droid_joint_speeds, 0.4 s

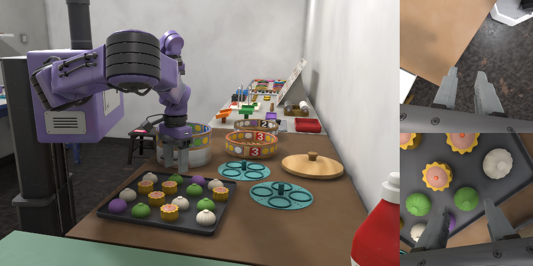R joints 112 45 62 135 -63 -84 67, 333 -117 952, 0 0 -100, -68 73 0, 54. L joints 125 110 81 136 34 154 -118, 293 411 1093, 0 0 -100, -99 -15 0, 29. Torso joints 785. Base. Camera 396 -1025 1303, 1 96 -27, 100 -1 0

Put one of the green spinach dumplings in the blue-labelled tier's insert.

[-0.06, -0.02, -0.04, -0.02, -0.11, 0.05, 0.00, 0.43, 0.00, 0.00, 0.00, 0.00, 0.00, 0.00, 0.00, 0.69, 0.000, 0.000, 0.000, 0.000]
